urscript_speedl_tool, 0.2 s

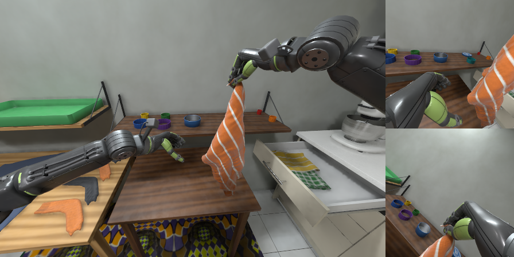R 136 62 451, -27 77 58, -33 -64 70, 0, tips 15 40 125, 22 52 126, 4 51 126, -13 47 121, -27 49 109. L -44 315 407, 73 68 9, 3 10 -99, 78, tips 15 -1 125, 21 -94 125, 4 -93 125, -13 -94 122, -27 -92 108. Base. Head -4 28. Camera 1460, 0 47 88, 100 0 0

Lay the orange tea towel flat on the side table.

speedl(in_tool([0.000, 0.000, 0.000, 0.00, 0.00, 0.00]), a=5) # right
rq_move(255) # right
set_thumb([0.000, 0.000, 0.000]) # right
set_index([0.000, 0.000, 0.000]) # right
set_middle([0.000, 0.000, 0.000]) # right
set_ring([0.000, 0.000, 0.000]) # right
set_little([0.000, 0.000, 0.000]) # right
speedl(in_tool([0.041, -0.011, 0.069, 0.06, 0.16, -0.17]), a=5) # left
rq_move(42) # left
set_thumb([0.000, 0.000, 0.000]) # left
set_index([0.000, 0.000, 0.000]) # left
set_middle([0.000, 0.000, 0.000]) # left
set_ring([0.000, 0.000, 0.000]) # left
set_little([-0.001, -0.007, -0.003]) # left
set_base([0.000, 0.000, 0.00])
set_head([0.00, 0.00])
